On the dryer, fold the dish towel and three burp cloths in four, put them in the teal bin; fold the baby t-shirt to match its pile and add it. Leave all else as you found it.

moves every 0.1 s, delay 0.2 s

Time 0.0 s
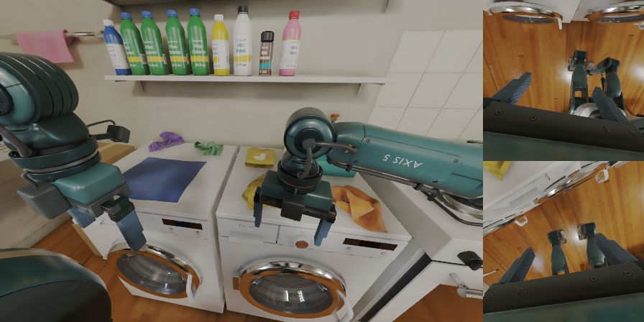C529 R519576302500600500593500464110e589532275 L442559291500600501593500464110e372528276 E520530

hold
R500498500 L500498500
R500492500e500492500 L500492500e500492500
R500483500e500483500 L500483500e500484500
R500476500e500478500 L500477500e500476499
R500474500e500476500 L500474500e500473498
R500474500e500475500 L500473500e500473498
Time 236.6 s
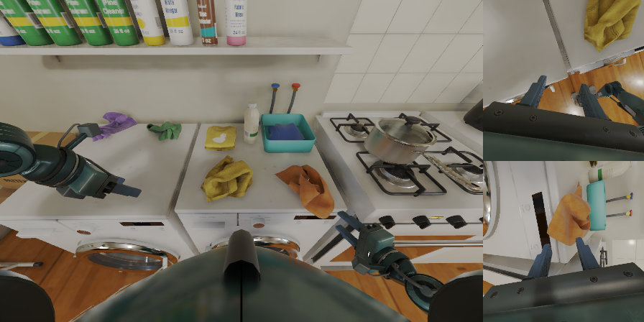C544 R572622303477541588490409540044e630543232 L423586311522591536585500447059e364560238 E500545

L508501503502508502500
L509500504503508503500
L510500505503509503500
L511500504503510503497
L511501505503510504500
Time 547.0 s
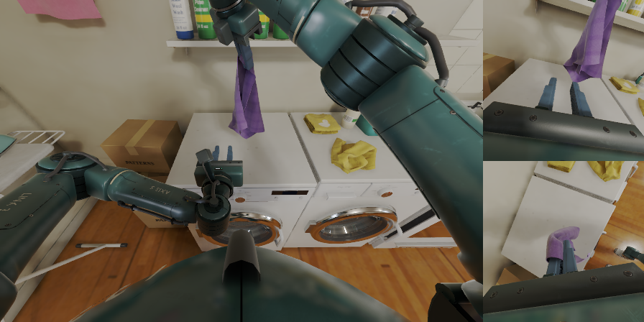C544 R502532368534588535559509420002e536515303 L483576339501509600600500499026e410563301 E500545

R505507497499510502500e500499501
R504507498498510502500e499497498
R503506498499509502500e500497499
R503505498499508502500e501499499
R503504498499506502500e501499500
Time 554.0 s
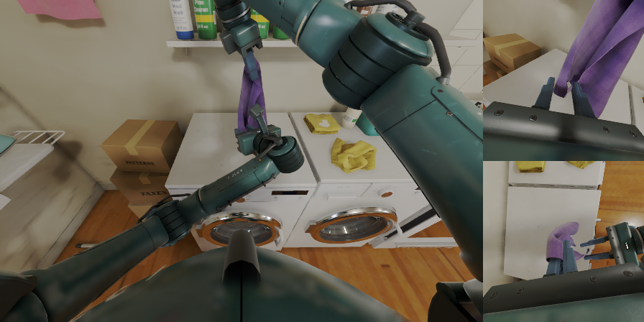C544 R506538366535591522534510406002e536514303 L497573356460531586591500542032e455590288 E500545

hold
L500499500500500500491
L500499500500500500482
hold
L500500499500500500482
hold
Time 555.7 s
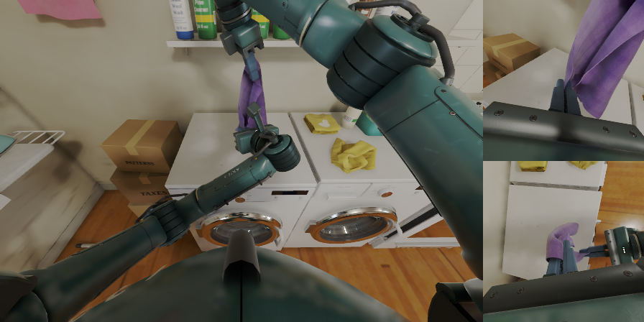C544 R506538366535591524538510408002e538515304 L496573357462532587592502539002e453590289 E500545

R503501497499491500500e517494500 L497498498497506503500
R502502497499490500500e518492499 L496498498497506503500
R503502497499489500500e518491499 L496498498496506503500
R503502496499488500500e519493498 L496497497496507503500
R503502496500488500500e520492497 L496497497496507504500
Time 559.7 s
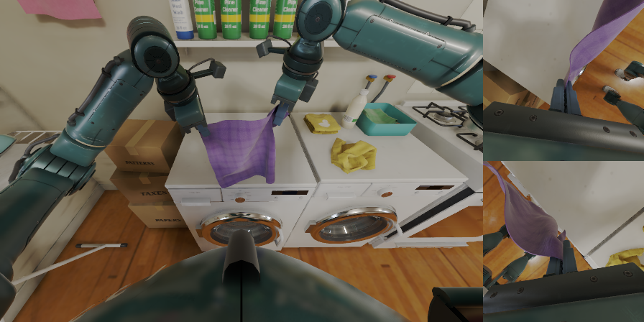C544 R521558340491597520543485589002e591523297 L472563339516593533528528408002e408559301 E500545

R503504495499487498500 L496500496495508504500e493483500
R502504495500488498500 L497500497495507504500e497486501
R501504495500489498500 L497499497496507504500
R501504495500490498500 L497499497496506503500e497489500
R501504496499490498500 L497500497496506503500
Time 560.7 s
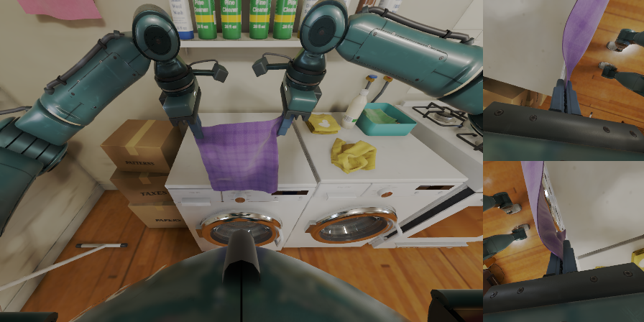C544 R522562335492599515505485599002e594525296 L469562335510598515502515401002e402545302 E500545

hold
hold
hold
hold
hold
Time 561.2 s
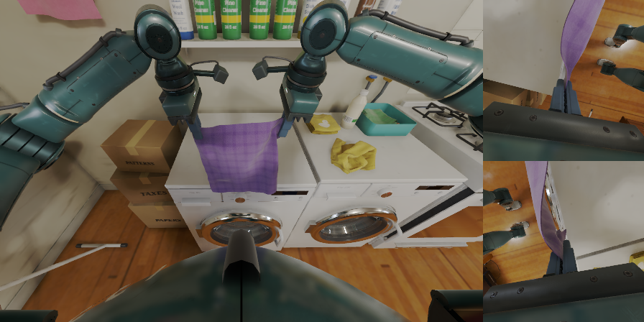C544 R523563334492599515501485599002e594526296 L469563335509599513499513401002e402543302 E500545

hold
hold
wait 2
R500502500500500498500 L500501500e498497499
R500504499499500496500 L499503499e496494498
R501506499499500494500 L499505499500500501500e495494498
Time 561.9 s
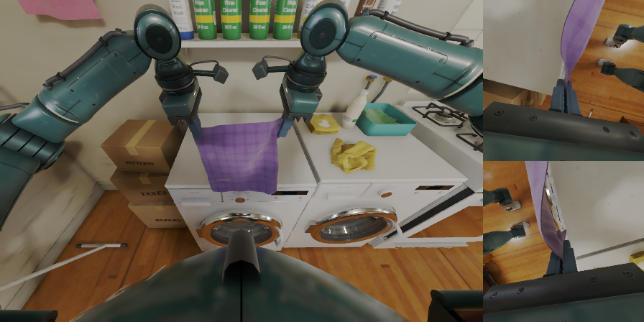C544 R523563334492599515501485599002e594526296 L469563335509599513499514401002e402543302 E500545

R501507499499501493500e492498504 L499507499e495495499
R502509499499501492500 L499507499499500501500e496496498
R502509499500501491500 L498507499e497496498
R502511499499501490500e494497503 L498509498e496498497
R501510499499501490500e486497506 L498509498499500501500e496497497
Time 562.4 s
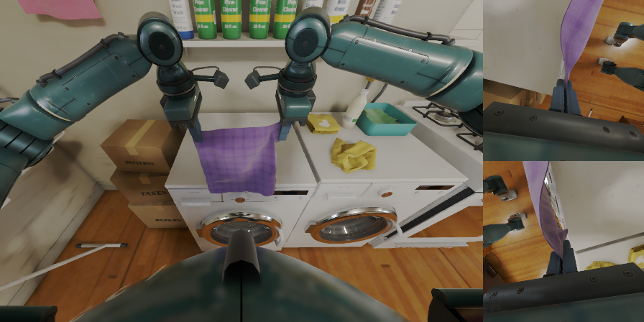C544 R523566334504599513501487599002e590524298 L468565334508599513500513401002e400540301 E500545

R501511499499501489500e486494505 L498510498e496497498
R502510499499501489500e485488504 L498508499499500501500e497496498
R502509499499501490500e486488503 L499508499e497496498
R501509499499501491500e486490503 L499508499499500501500e497497498
R501508499499501492500e487492503 L498508499e498499499
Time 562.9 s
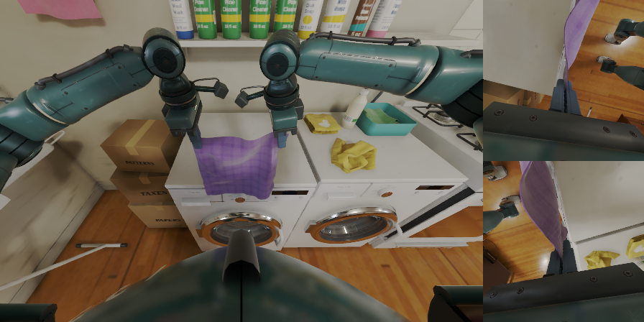C544 R524571333523597511500489599002e583521301 L467570334506599512499512401002e398538299 E500545

R502507499500501493500e489493502 L499507499
R501506499500501494500e490492501 L499506499
R501505499499500495500e491493501 L499504499
L499502499499500500500
R500501500500500499500
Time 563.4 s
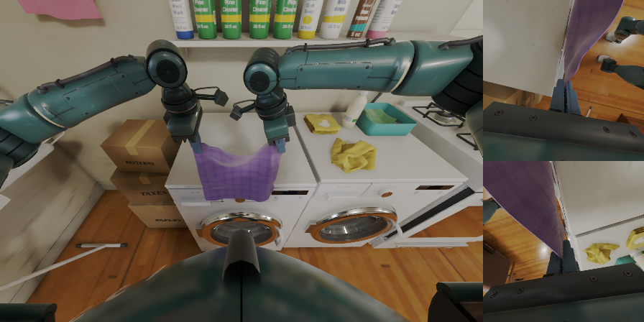C544 R525575333536593510501489599002e577517302 L466574333506599511500511401002e397538299 E500545

hold
L501500500
hold
hold
hold
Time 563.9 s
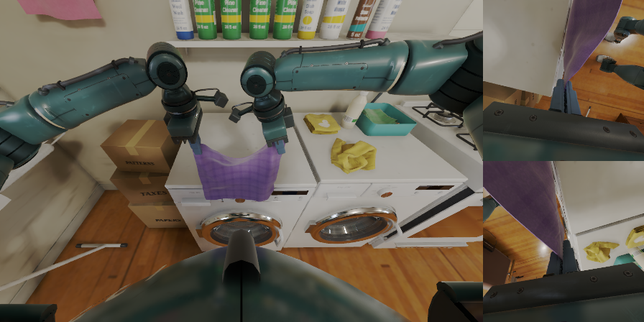C544 R525576333538592509501490599002e575516302 L466574333506599511500511401002e397539299 E500545

hold
hold
hold
hold
R501502499499500500500 L499502500
R503504499 L498503499499500501500
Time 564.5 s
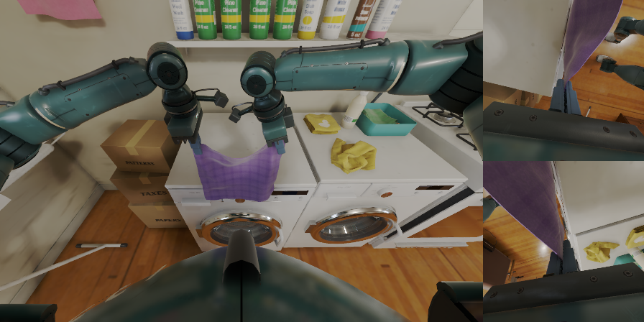C544 R525576333538592509501490599002e575516302 L466574333506599511500511401002e397539299 E500545

R504505499498500500500 L496505499498500501500
R504506499498499500500 L496505499498500500500
R504505499 L496506499498500500500
R503504499499500500500 L497504499
L499502500499501500500
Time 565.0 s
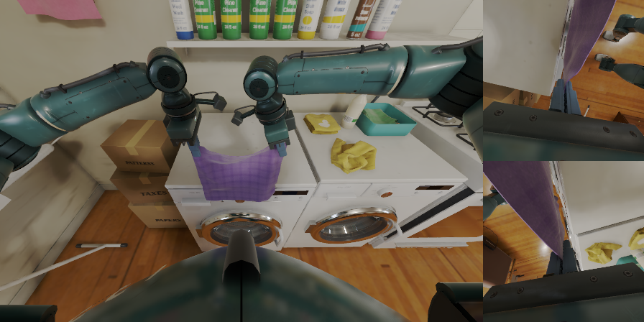C544 R527578332538592507500492600002e576517302 L465576333505600508500508400002e396540298 E500545

L500501500
hold
R500500500
hold
hold
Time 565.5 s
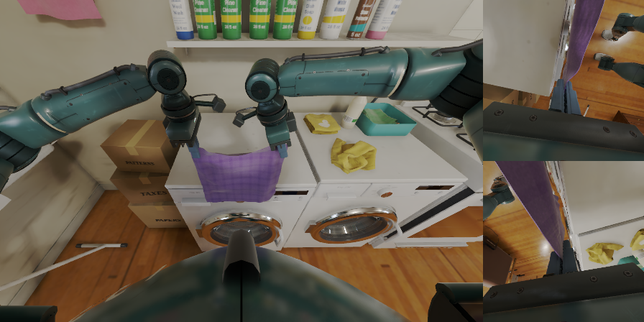C544 R527579332538592506501493600002e577518302 L465577333505600507499507400002e396540298 E500545

hold
hold
hold
hold
hold
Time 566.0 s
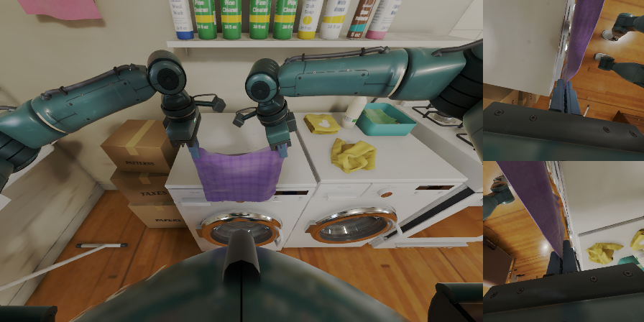C544 R527579332538592506500493600002e577518302 L465577333505600507499507400002e396540298 E500545

hold
hold
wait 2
R500502504 L500502503
R500504507 L499504507
R500506510499499500500 L499506510499500500500
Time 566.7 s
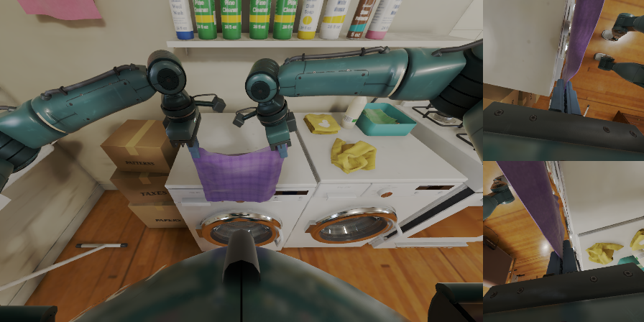C544 R527579332538592506501493600002e577518302 L465577333505600507499507400002e396540298 E500545

R500507512 L500507511
R500508514499500500500 L500508513499499500500
R500509515 L500509515
R500510517 L499510517
R500511518 L499511517499500500500
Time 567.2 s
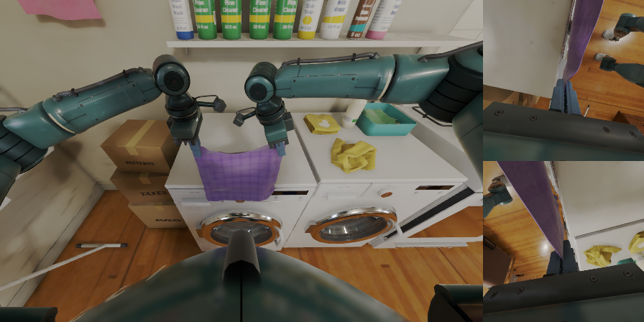C544 R527582338538593505500494600002e575520304 L464580338505600506500506400002e397542299 E500545

R500512519 L500512518
R500513519 L500513519
R500514520 L500513520
R500514521e487507504 L500514521
R499515521 L500514521
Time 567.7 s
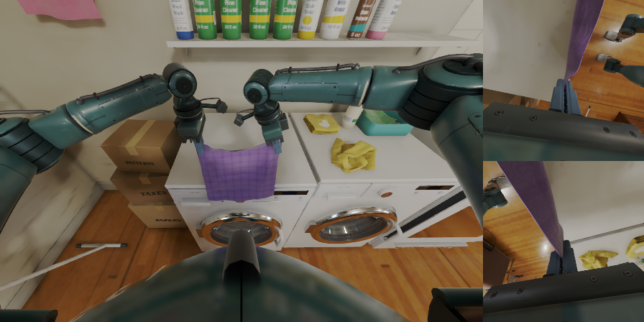C544 R527588347538593505500495600002e571525306 L464587347505600505500505400002e402544301 E500545

R499514522500500501500 L500515521
R500513522 L500513522501500500500
R500512523501499500500 L500512523502500500500
R500511523502499500500 L500511523502500500500e512498505
R499511522503500500500 L500511522502500500500e512500504
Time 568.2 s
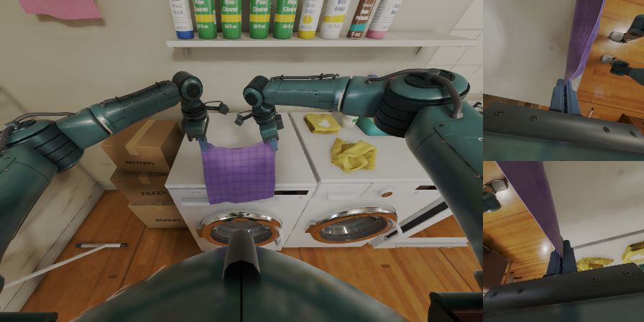C544 R527595358537593504501495600002e564530308 L464594358505600505500505400002e408547304 E500545

R500510521 L500509521502500500500e514502505
R500510520502500500500 L500509520502500500500e513502504
R499508520503500500500 L500507520503500500500
R499506519503499500500 L500505518503500500500
R500504517503499500500 L500504516503500500500
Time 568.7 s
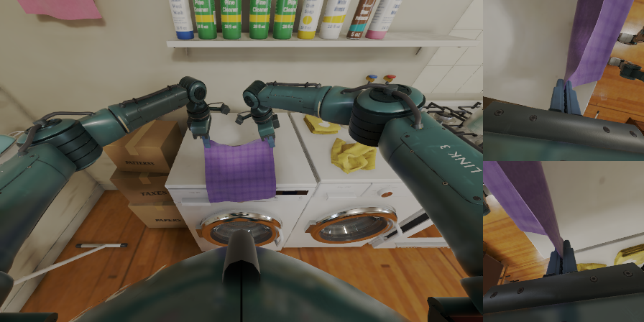C544 R528601370537592507501492600002e555535309 L464599370505600508500508400002e415547306 E500545

R500504515503500500500 L500504514503501500500
R500503512 L500503512
R500502509502500500500 L500503510502500500500
R500501505 L500501506
hold
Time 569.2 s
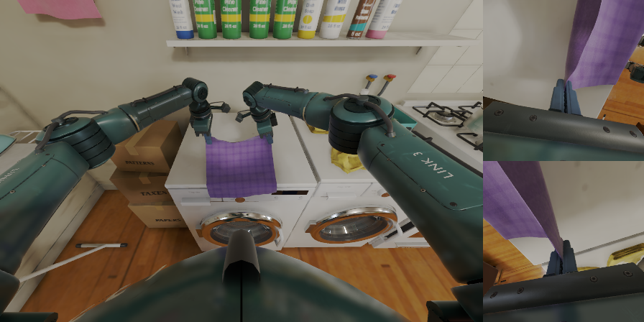C544 R527603378537592511500488599002e547539309 L464601378505599513500513401002e421548308 E500545

L500500500
hold
hold
hold
hold
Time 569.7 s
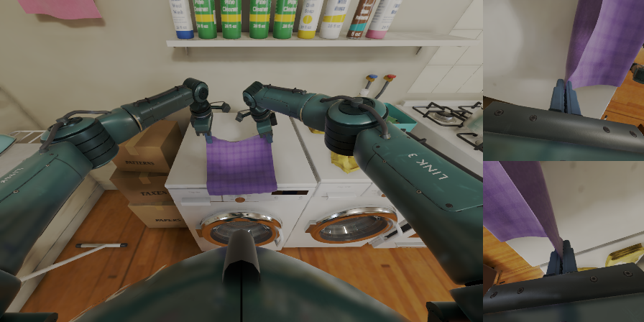C544 R527603379537592513500486599002e546540309 L464602380505599514500514401002e422548308 E500545

hold
hold
hold
hold
hold
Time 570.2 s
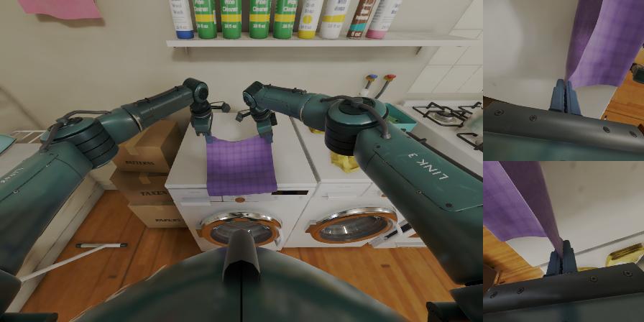C544 R527603379537592513500486599002e546540309 L464602379505599514500514401002e422548308 E500545

hold
hold
hold
hold
hold
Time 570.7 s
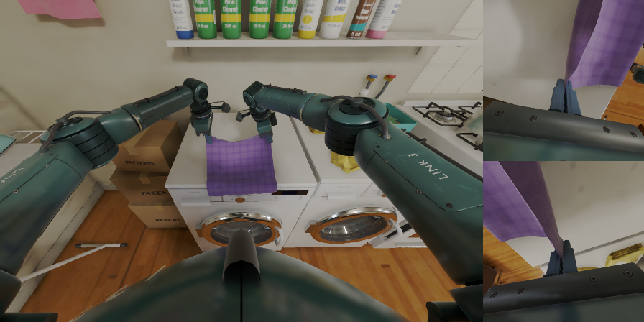C544 R527603379537592513500486599002e546540309 L464602379505599514500514401002e422548308 E500545

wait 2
R500500502 L500500503
R500501503501500500500 L501500506
R499501504 L501500509501500500500
R500500504502500500500 L501500511
R500500504 L500500512502500500500
R500500505502500500500 L501500512502501500500
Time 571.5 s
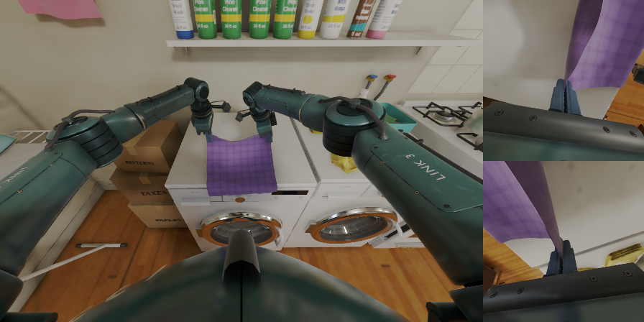C544 R527604380537592513500485599002e545540309 L464602382505599514500514401002e424548309 E500545

R500500504 L501500511
R499500503 L500500508501500500500
R500500502 L500500504
hold
hold
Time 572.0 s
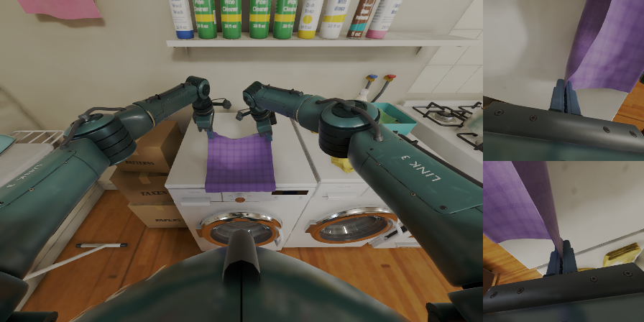C544 R527604382537591515501483599002e543541308 L464602387505598517500517401002e431547310 E500545

hold
hold
hold
R500500502501500500500 L500501502501500500500
R500501504502500500500 L501501505
